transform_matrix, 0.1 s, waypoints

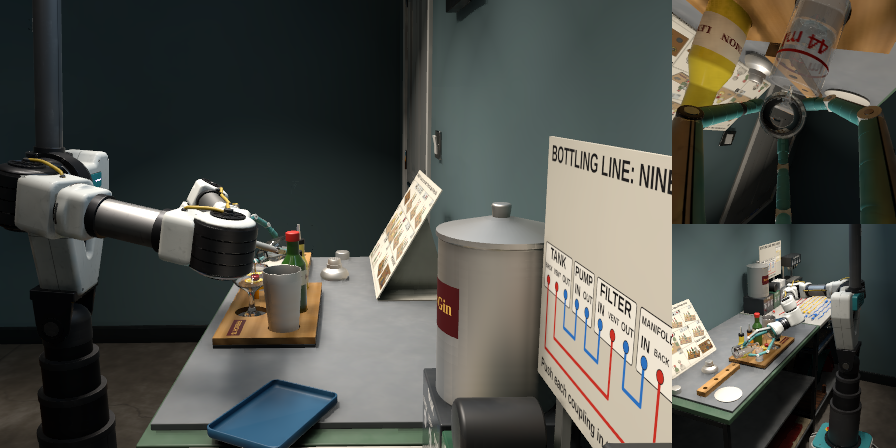R 431 254 118, 52 77 -37, -79 59 13, 51, tips 0 -34 199, 28 14 198, -28 14 198. Base. Camera 615 -1276 481, -2 98 -19, 100 2 -2
matrix: -0.321 -0.793 0.517 0.431 -0.221 0.594 0.774 0.254 -0.921 0.134 -0.366 0.118; gripper: 0.051; thumb: 0.000 -0.034 0.199; index: 0.028 0.014 0.198; middle: -0.028 0.014 0.198
base: 0.000 0.000 0.000

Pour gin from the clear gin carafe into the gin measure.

matrix: -0.329 -0.792 0.514 0.431 -0.244 0.597 0.764 0.255 -0.912 0.126 -0.390 0.117; gripper: 0.036; thumb: 0.001 -0.004 0.190; index: -0.007 -0.012 0.183; middle: -0.001 -0.004 0.188
